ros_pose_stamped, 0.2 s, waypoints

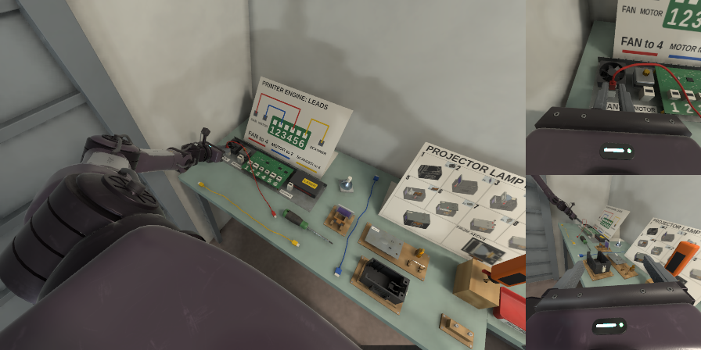R 396 -343 176, 49 87 -7, 84 -45 31, 110. L 539 624 51, 83 7 -55, 9 -100 0, 18. Base. Head 40 52. Camera 112 49 758, 47 39 -79, 64 -77 0
right_pose: {position: {x: 0.3958, y: -0.3426, z: 0.1763}, orientation: {x: -0.566, y: -0.464, z: -0.635, w: 0.248}}
right_gripper: {position: 0.1100}
left_pose: {position: {x: 0.5385, y: 0.6236, z: 0.0511}, orientation: {x: -0.879, y: -0.038, z: -0.474, w: 0.021}}
left_gripper: {position: 0.0178}
base: {forward: 0.0000, left: 0.0000, turn_left: 0.000}
head: {pan: 0.694, tilt: 0.909}

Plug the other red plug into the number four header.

right_pose: {position: {x: 0.3955, y: -0.3428, z: 0.1763}, orientation: {x: -0.566, y: -0.464, z: -0.635, w: 0.247}}
left_pose: {position: {x: 0.5216, y: 0.6172, z: 0.0663}, orientation: {x: -0.882, y: -0.072, z: -0.465, w: 0.032}}
left_gripper: {position: 0.0208}
base: {forward: 0.0000, left: -0.0001, turn_left: 0.000}
